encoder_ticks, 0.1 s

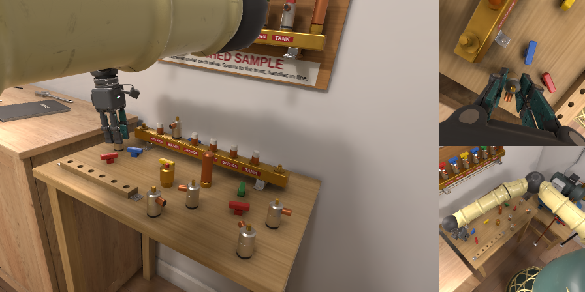R joints 97 -10 75 84 94 81 -32, 618 342 809, 7 -11 -99, -83 -56 0, 27. Torso joints 560. Camera 283 -379 1131, 68 61 -40, 70 -71 9
3147,1939,2903,3000,3122,2971,1684,27,560

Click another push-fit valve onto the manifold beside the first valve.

3159,1946,2913,3003,3127,2978,1638,19,561
